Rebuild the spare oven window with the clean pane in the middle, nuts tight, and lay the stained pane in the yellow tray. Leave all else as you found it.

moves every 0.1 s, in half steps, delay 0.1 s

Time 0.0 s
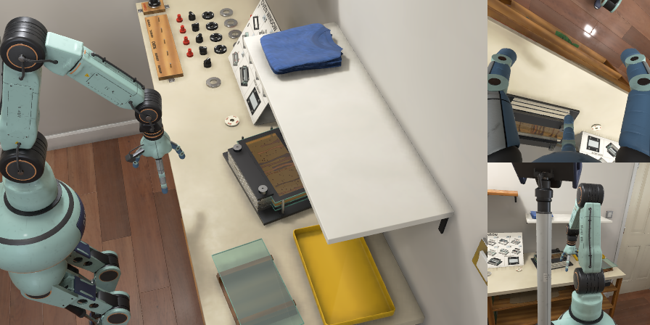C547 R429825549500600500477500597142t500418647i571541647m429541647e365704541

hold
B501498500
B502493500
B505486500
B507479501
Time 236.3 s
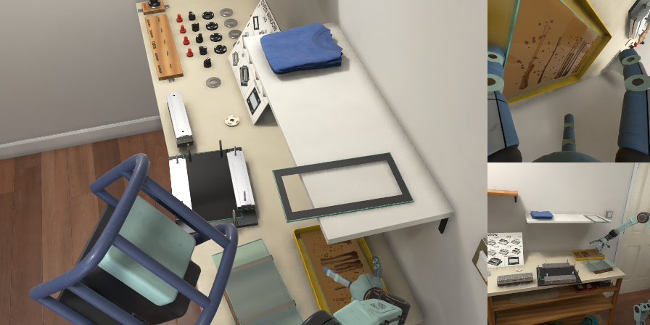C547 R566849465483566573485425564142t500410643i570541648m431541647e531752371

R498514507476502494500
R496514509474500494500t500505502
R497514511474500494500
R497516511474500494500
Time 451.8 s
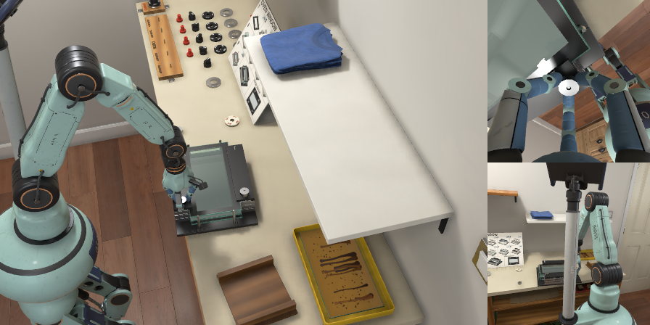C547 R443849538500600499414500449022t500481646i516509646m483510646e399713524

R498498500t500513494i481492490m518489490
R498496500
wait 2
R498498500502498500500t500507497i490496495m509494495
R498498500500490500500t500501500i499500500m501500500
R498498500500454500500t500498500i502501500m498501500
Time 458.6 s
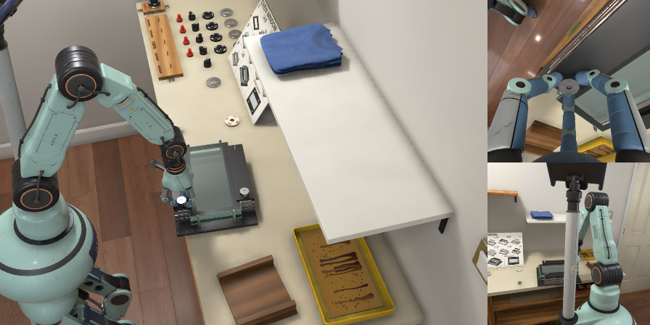C547 R443849538500600500594500534022t500481646i517509646m484510646e399713524

R500500502502604500500
R500500502502604500500
R502500501500602500500
R502500501500604500500
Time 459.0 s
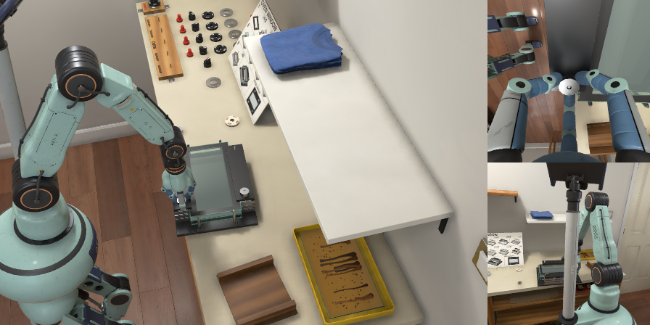C547 R443849538500600500591500459022t500482646i517509646m484510646e399713524

R502500501500604500500i474489484m522483484
R502498501501604498500
R502498501501596498500
R502500501500560500500i473490484m522481484
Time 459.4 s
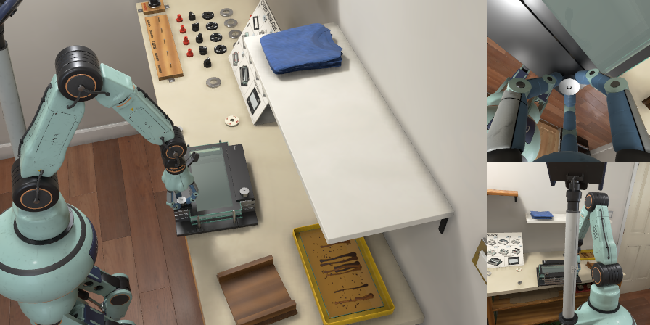C547 R443849538500600500536500407022t500482646i518508646m485511646e399713524

R502498501500524500500
hold
Rm521480484
R502498500500504500500
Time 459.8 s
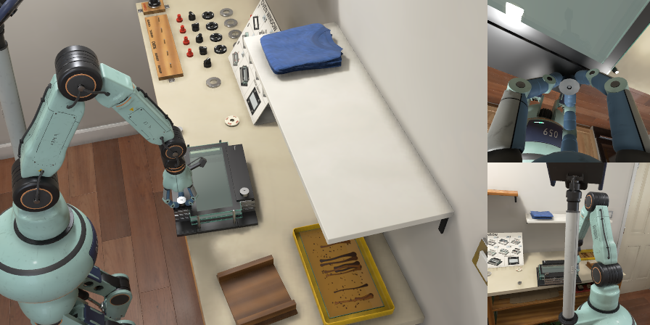C547 R443849538500600500510500401022t500482646i518508646m485511646e399713524

R502498500500542500500
R502498501500580500500i472491484m521480484
R502498501500566500500
R500500500500528500500t500520490i471494484m519475483
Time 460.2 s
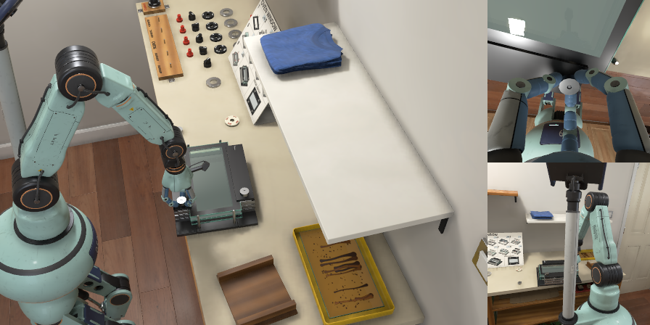C547 R443849538500600500481500402022t500482646i519506646m486513646e399713524

Ri471497485m518473483
hold
Rt500516492i475497488m516477486
Rt500506497i491498496m507492496
Rt500499500i501500500m499500500
Rt500497500i502502500m497501500
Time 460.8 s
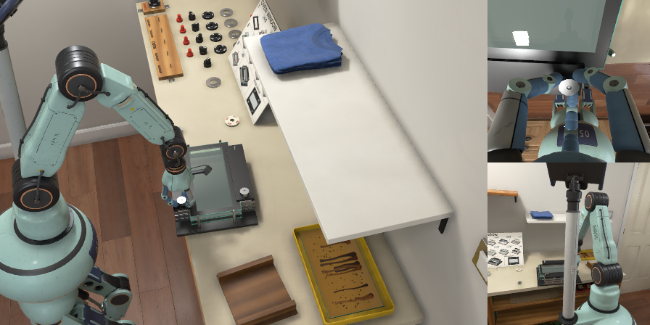C547 R443849538500600500469500405022t500482646i519504646m486515646e399713524

Rt500496500i503503500m495502500
R500500500t500493500i504507500m492500500
Ri504508501m491500501
Ri502506501m494498501
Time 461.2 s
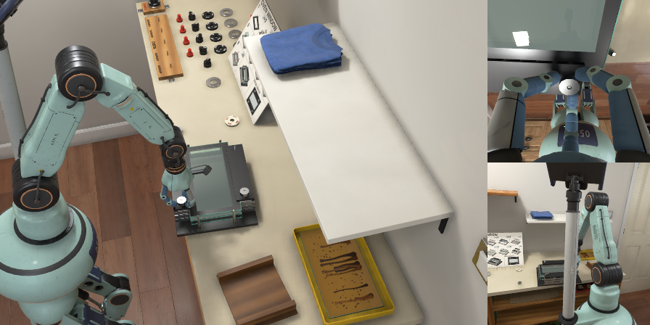C547 R443849538500600500469500405032t500476646i523507646m482517646e399713524

hold
Ri499502500m498498500
hold
Rm499498500
Rm500499500
R500498500t500496500i504502500m497502500
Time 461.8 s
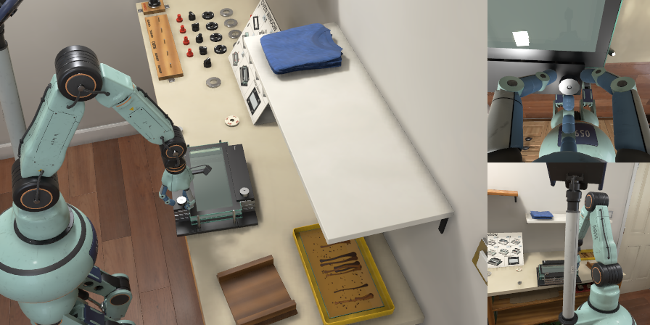C547 R443849538500600500469500405039t500473646i524514646m476513646e399713524

R500480506500496500500
R498462517500490500500
R496458540500476500500i501501500
R494466564500460500500
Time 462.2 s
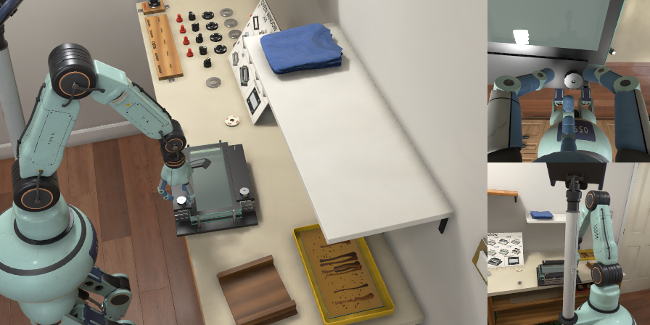C547 R443843541500600500474500403046t500469646i527515646m473515646e395711524

R490480591500444500500
R488492608500434500500
R487498619500428500500
R488500621502426501500
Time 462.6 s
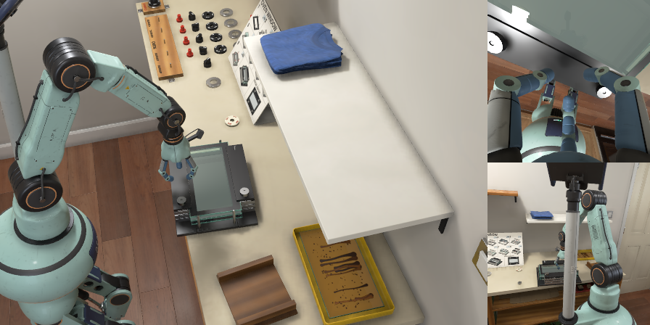C547 R441840561501600499518499402046t500469646i527516646m473515646e393711529

R488502623502424501500
R488502621502426501500
R488500621502426500500
R487500619502428500500
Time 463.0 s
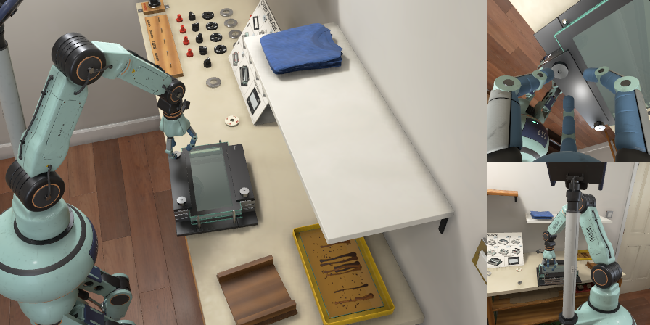C547 R438840588500600500568500427047t500469646i527516646m473515646e395715542

R488500621502426501500
R488502621502426501500
R487502619502426500500
R488504615502428500500
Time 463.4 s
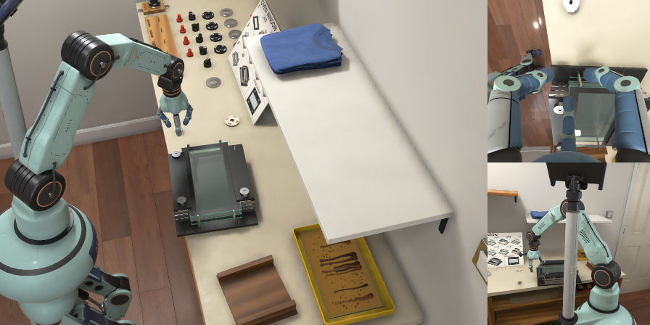C547 R435840614500600500597500475047t500469646i527516646m473515646e396723555

R490514599502440500500
R492526581502452500500
R495544553502468500500
R499558527502482500500
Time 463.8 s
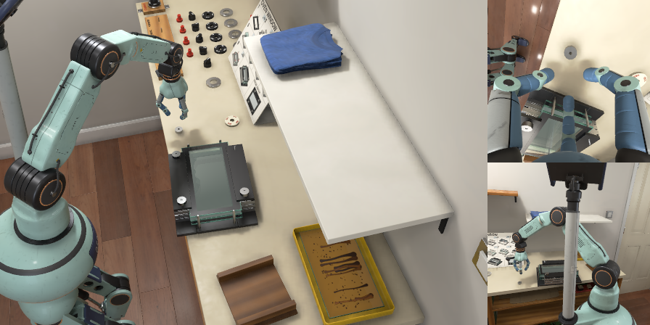C547 R433844634500600500599500517047t500469646i527516646m473515646e397734569

R501560510
R500554502500498500500
R500540500
R500526500
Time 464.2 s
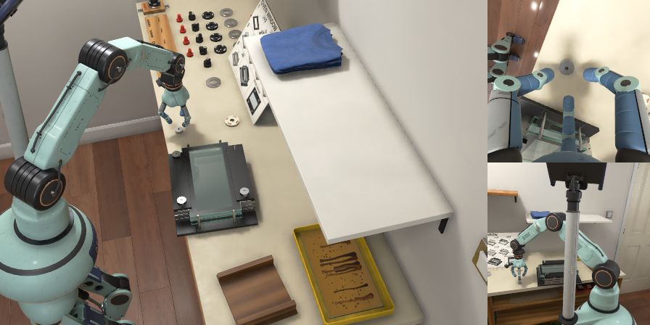C547 R433856637500600499597501523047t500469646i527516646m473515646e399742575

hold
R500502500
R500500500
hold
R500502500
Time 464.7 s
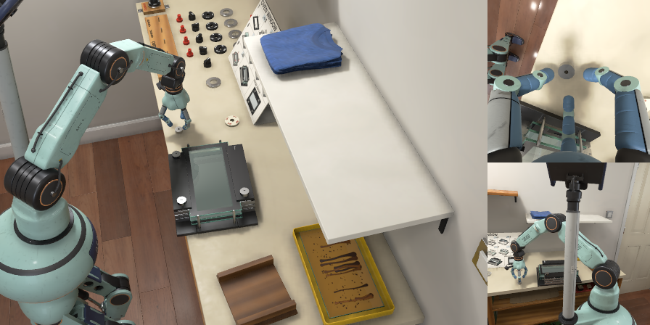C547 R433859637500600500597500522047t500469646i527516646m473515646e400744576

R498512500
R494526500
R492534500
R494536500
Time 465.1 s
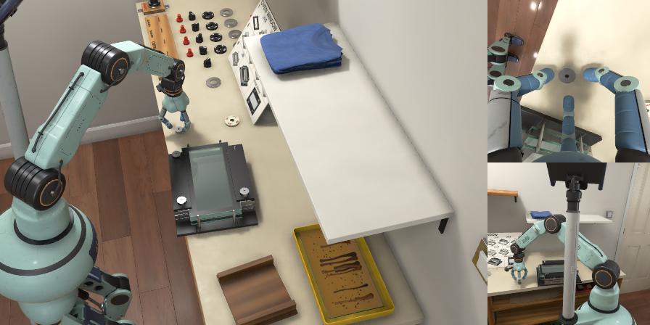C547 R432862637500600500597500522047t500469646i527516646m473515646e400745576

R498526500502500500500
R498518500
R498510500
R500504500
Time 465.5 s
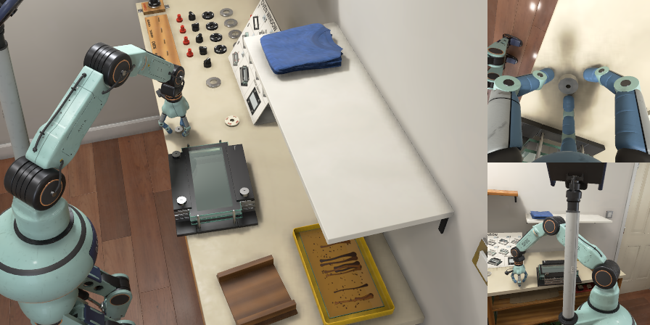C547 R432868637500600500597500522047t500469646i527516646m473515646e400748578

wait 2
Rt500504500i496498500m504498500
hold
Rt500504500i496497500m504498500
Rt500504500i496497500m504498500
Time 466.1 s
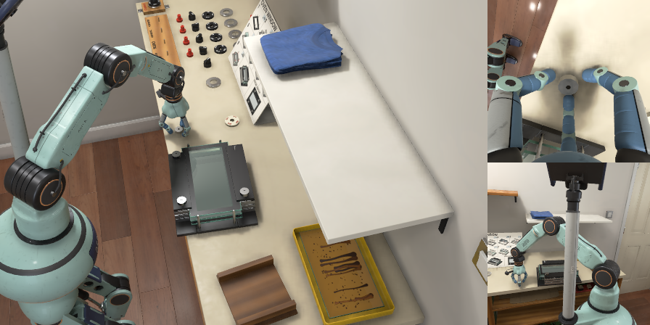C547 R432868637500600501597500522041t500472646i525515646m475514646e401748578

Rt500504500i496497500m504498500
Rt500504500i496498500m504498500
Rt500504500i496498500m504498500
Rt500504500i496498500m504498500
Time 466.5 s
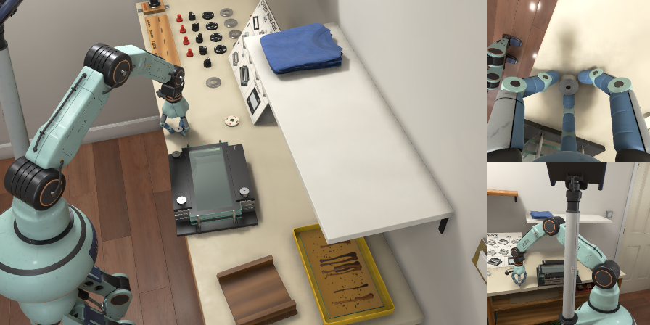C547 R432868637500600501597500522031t500476646i520511647m480512646e401748578

Rt500504500i496498500m504498500
Rt500499500i496497500m500499500
Rt500506498i492495496m508495496
Rt500514493i482490489m518489489
